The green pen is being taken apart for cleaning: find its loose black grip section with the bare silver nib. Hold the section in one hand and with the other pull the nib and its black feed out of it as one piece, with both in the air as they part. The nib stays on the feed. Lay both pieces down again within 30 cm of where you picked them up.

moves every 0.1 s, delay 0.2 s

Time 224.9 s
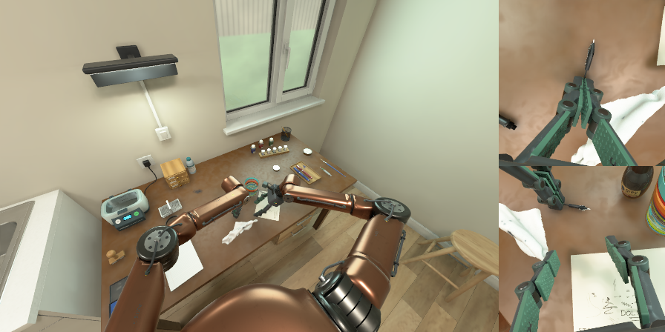C544 R513707376443582503505500600070e624636324 L483716370501600502586500449000e438629293

hold
L499500499500500501500
hold
hold
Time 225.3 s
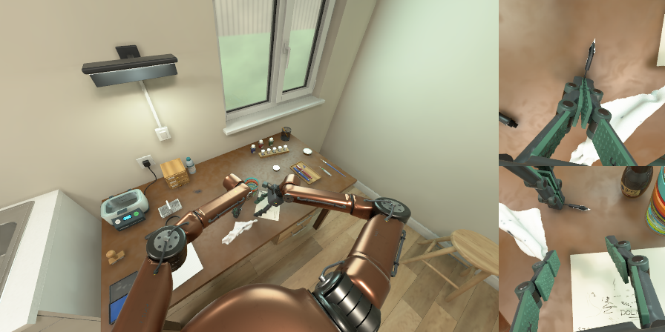C544 R513707376443582503505500600070e624636324 L483715370499600498586500449001e443629293

L500501500
hold
hold
hold
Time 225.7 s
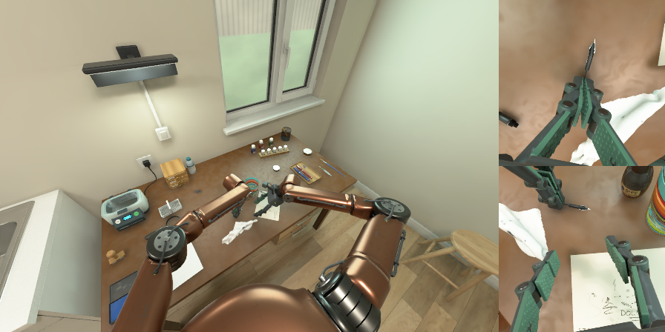C544 R513707376443582503505500600070e624636324 L482715370499600498586500449000e443629294

L501500499
hold
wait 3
L501500499
hold
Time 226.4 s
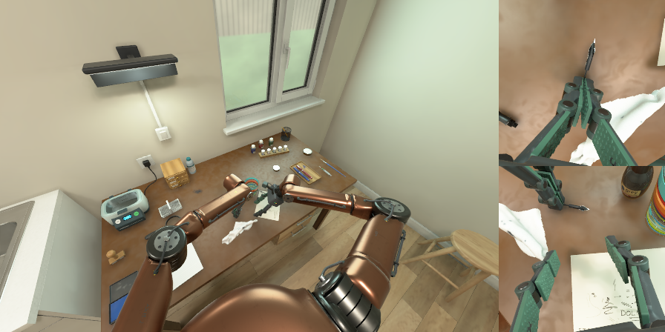C544 R513707376443582503505500600070e624636324 L483715370499600498586500449000e443629293

hold
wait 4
L499498499
hold
L500497500
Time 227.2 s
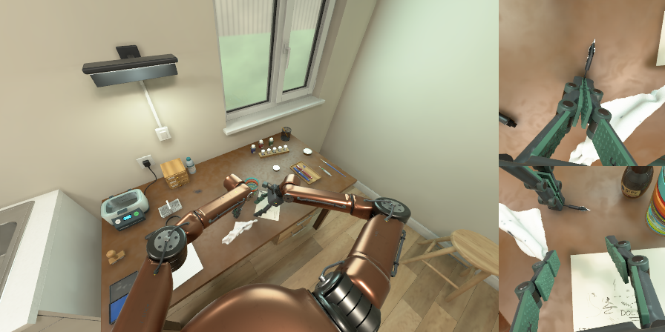C544 R513707376443582503505500600070e624636324 L483715370499600498586500449001e443629293

L500497500
hold
hold
hold
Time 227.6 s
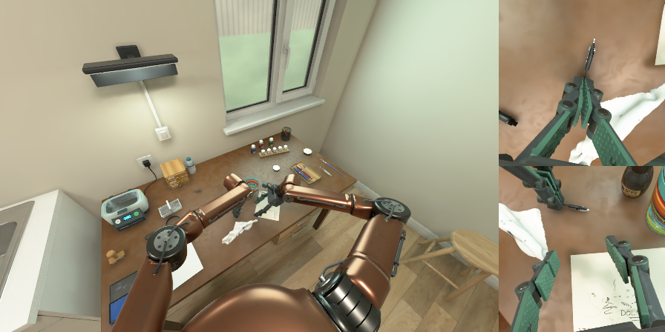C544 R513707376443582503505500600070e624636324 L483714370499600498586500449001e443628293

L498500498
L497501497
L497502496
L498502496
L499502498
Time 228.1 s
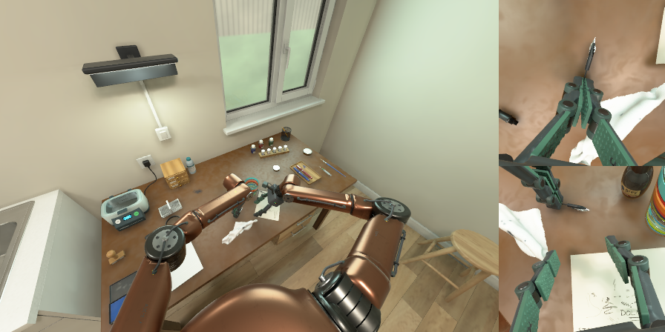C544 R513707376443582503505500600070e624636324 L482715369499600498586500449001e441628293

hold
hold
L501500501
L501500502
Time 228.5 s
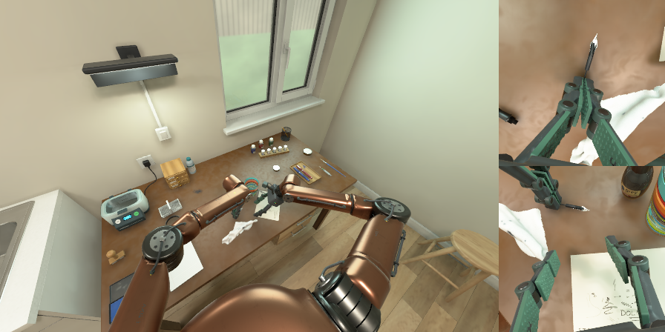C544 R513707376443582503505500600070e624636324 L482715369499600498586500449000e441629293

L502500502
L501500502
L502500502
hold
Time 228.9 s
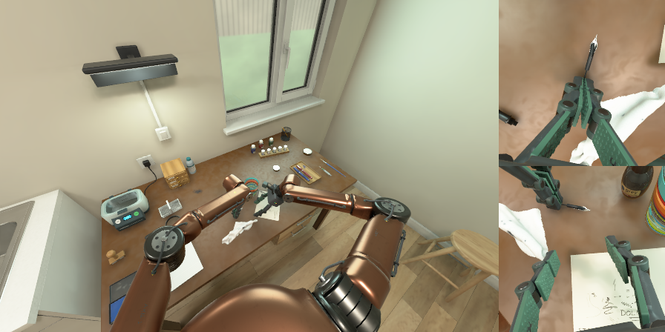C544 R513707376443582503505500600070e624636324 L482715369499600498586500449000e442629293

L501500501
hold
hold
hold
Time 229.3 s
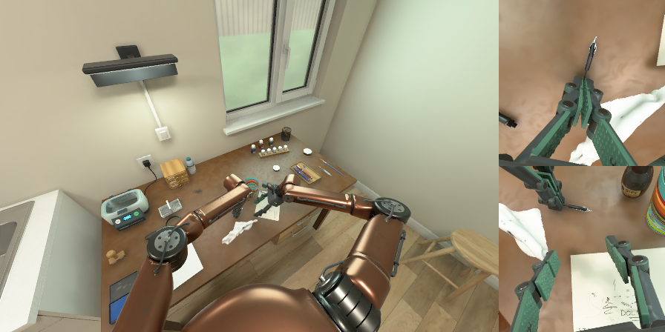C544 R513707376443582503505500600070e624636324 L483715370499600498586500449000e444629293

L500501500
hold
L500501499
L501501499
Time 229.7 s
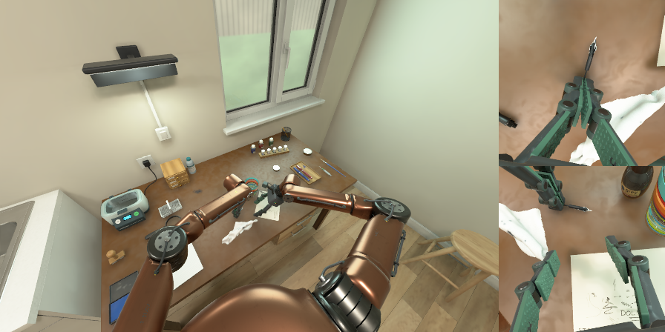C544 R513707376443582503505500600070e624636324 L483716370499600498586500449000e444629294

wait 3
L501501499
hold
L502501500
hold
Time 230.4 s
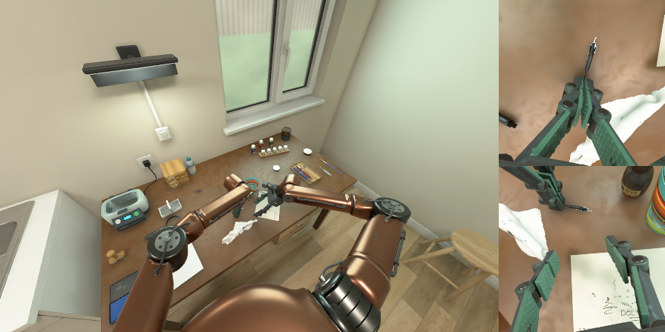C544 R513707376443582503505500600070e624636324 L483716370499600498586500449000e444629294

hold
L501501500
hold
hold
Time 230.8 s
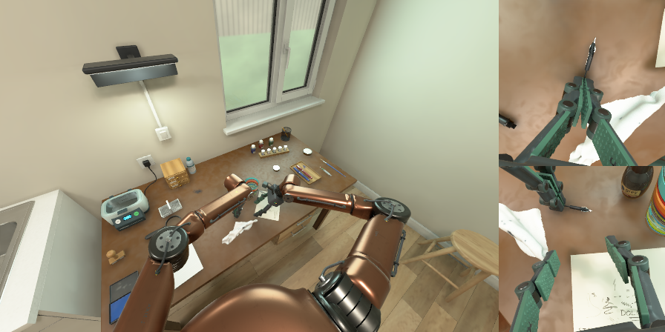C544 R513707376443582503505500600070e624636324 L483716370499600498586500449000e444630294

hold
L501500500
hold
L501499500
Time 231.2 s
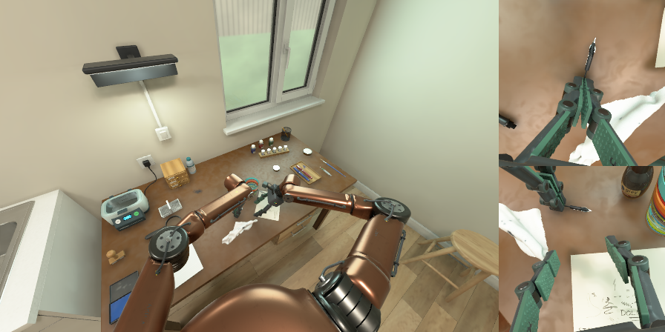C544 R513707376443582503505500600070e624636324 L483716370499600498586500449000e445630294

L500498499
L500497499
L499496499
hold
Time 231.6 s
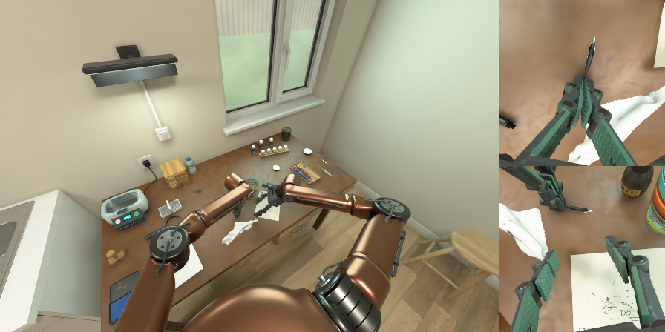C544 R513707376443582503505500600070e624636324 L484715370499600498586500449000e445629293

hold
L500500500
hold
hold
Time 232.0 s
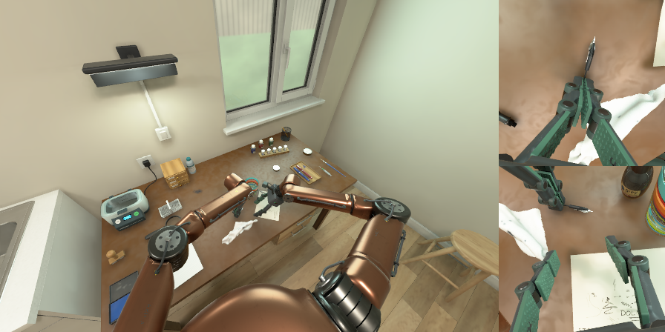C544 R513707376443582503505500600070e624636324 L484715370499600498586500449000e444629294

L500499501
L500499502499500501500
L500499502
hold
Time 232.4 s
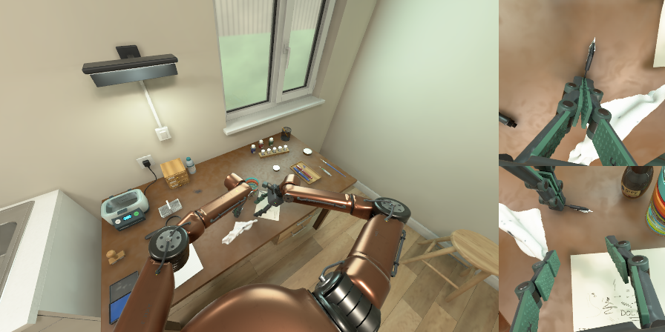C544 R513707376443582503505500600070e624636324 L484714371499600498586500449000e446629294

L500500501
L499501500
L500502500
L500503499
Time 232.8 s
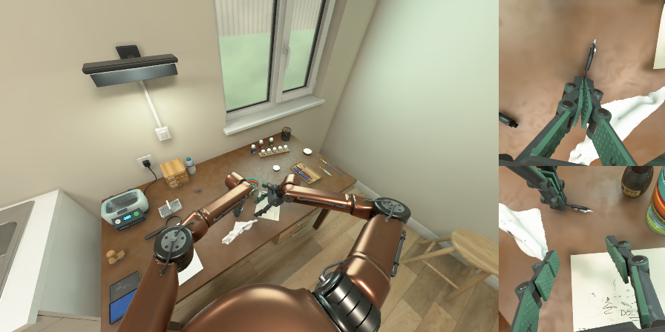C544 R513707376443582503505500600070e624636324 L484715371498600497586500449000e448629294

hold
L500502499
hold
hold
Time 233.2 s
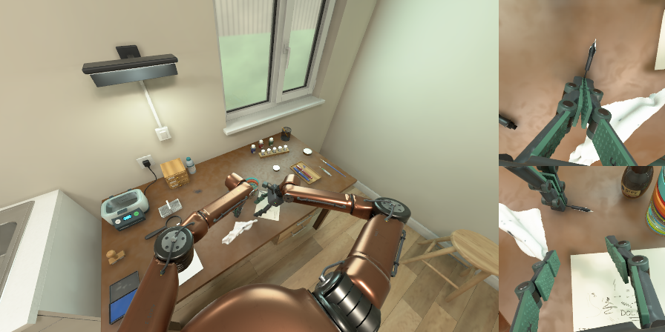C544 R513707376443582503505500600070e624636324 L484715371498600497586500449000e448630293

hold
L501501499
L501502499
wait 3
L501503499
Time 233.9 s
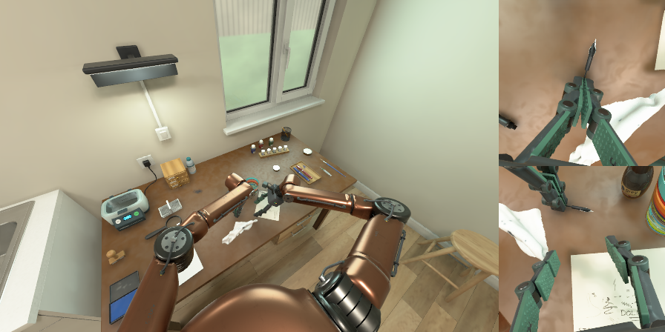C544 R513707376443582503505500600070e624636324 L484715371498600497586501449000e448630294

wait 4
L501502499
L501501499
L501499499
L501498499
L501497499
L500496499
hold
hold
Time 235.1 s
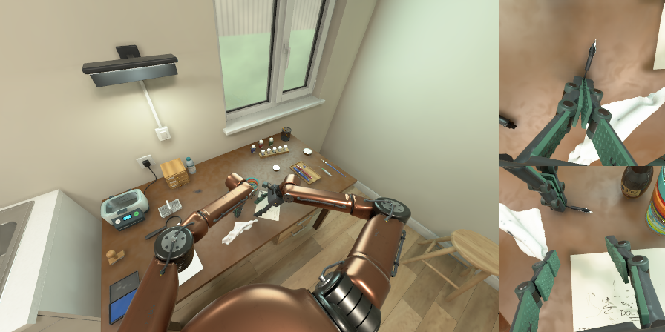C544 R513707376443582503505500600070e624636324 L484715371498600497586500449000e448630293

hold
L499496499
R499499500 L498492498e496491502
R497496500497502500500 L496484497500499499500
R493492500494505499460 L495480496500497497500
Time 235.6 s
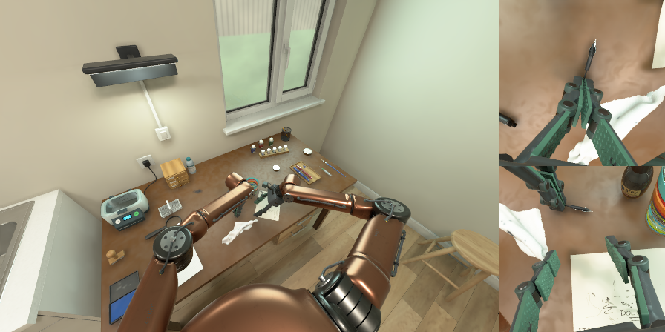C544 R513707376443582503505500600070e624636324 L484714371498600497586500449000e447628294

R487486501488510497460 L495479493500491493500
R482480502483515495460 L495481491500485490500
R478475502479518494460 L495485488500479486500
R476473501477519494500 L495487487500477483500
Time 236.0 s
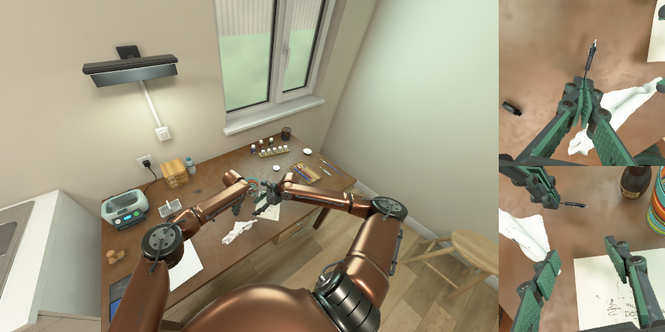C544 R510704376444583499513510599060e620637328 L482707369503600498589497455000e436624293

R475472502476519494500 L496489487500475482500e442501483
R475472502476520494500 L496489487501475481500e443503481
R475472502476520494500 L496489487501474481500
R476472502477520494500 L496489487501474481500
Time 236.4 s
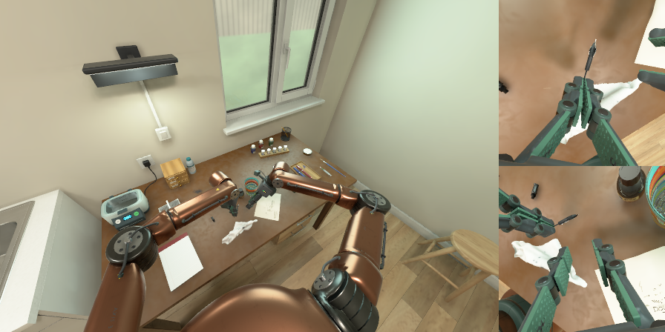C544 R502694377449585488537535586025e609638337 L481703365522597503596479482000e415623288

R475472501477519495500 L496488487500474481500
R475474501478518495500 L496489488500475482500
R477483499482515496500 L496489488501475482500
R478491496487511497500 L497489488501476482500e462512469
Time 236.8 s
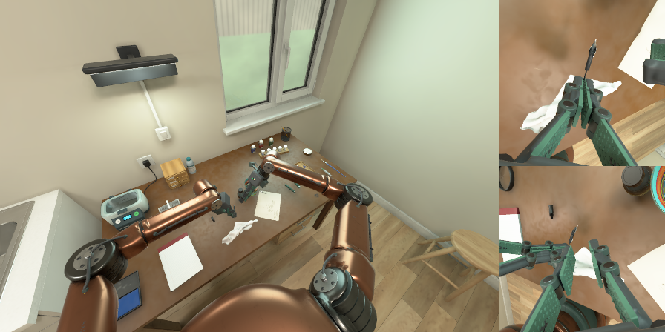C544 R493684378451583475559553560024e598638345 L480699360541590515589457513000e397627278

R481502492493506498500 L497490489501478484500
R482508490 L498492491501482487500
R483513490 L499495494500489492500
R484514490 L500498497500495495500
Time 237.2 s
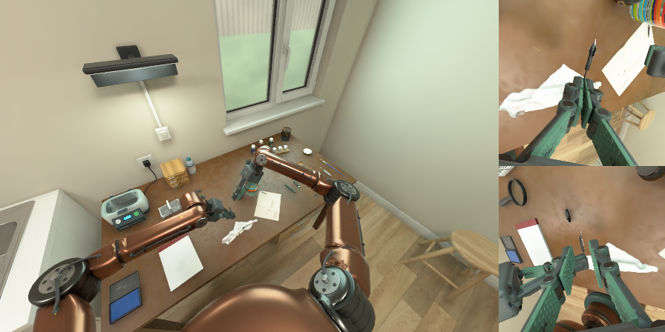C544 R485682376451581468568559543024e591640348 L479695357552580530571440536001e385631268

R488511492 L500499499500498498500
R492508494
R496503497
hold
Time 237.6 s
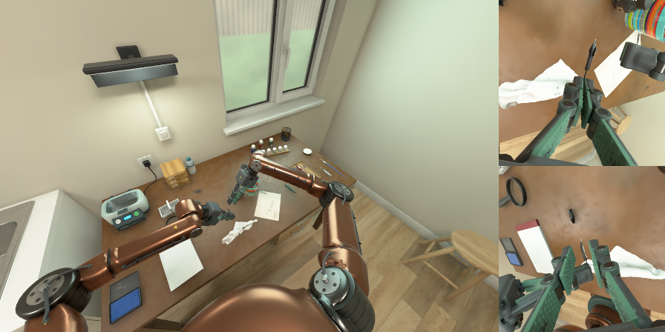C544 R480687373451581468568559543024e589643348 L478694355554577534565436541001e383633266

hold
L500499500
R500500500
R500500500500500501492
R499503499498500503500
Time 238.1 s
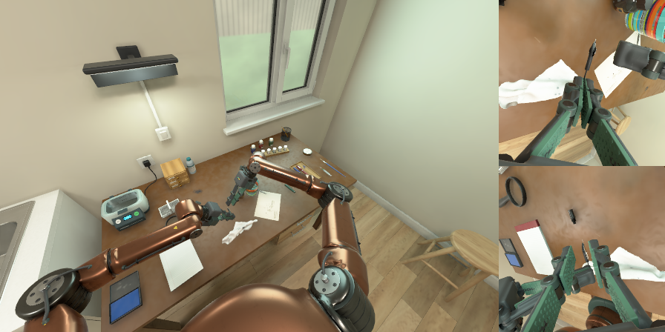C544 R479687372450581469568559543024e589643348 L478694355554577534565436541001e383633266

R499505498497500505500
R498509498495500508500
R497510498494500510500
R496512497494500509500
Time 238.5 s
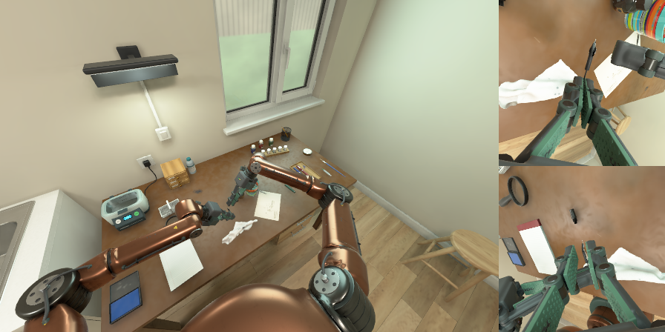C544 R479688372447578467566562542016e590646347 L478694355554577534565436541001e383633266

R494510496496500507500
R493509496
R493508494
R494507495
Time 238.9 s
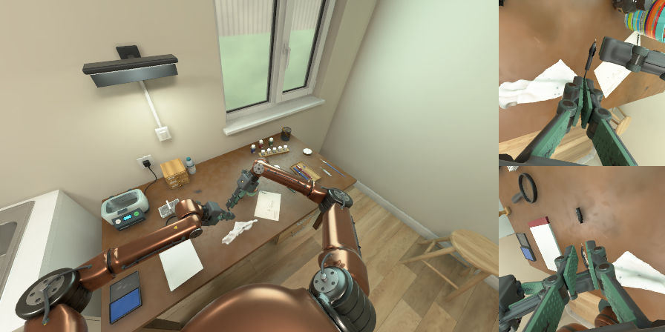C544 R477692371440570462559572538016e590651345 L478694355554577534565436541001e383633266

R496505497
R497503498500500500500
hold
hold
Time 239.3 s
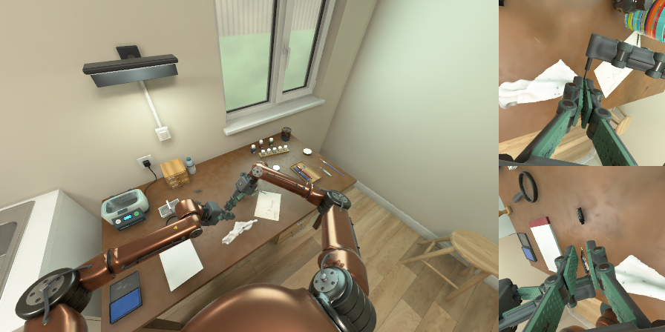C544 R475695370439570462558572538016e589652345 L478694355554577534565436541001e383633266

R500499500500500500494
hold
hold
hold
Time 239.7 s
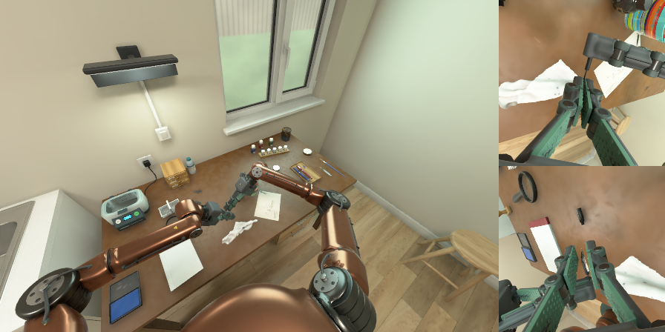C544 R475695370439569461558572538012e589653345 L478694355554577534565436541001e383633266

hold
hold
R500500499500500500491
hold
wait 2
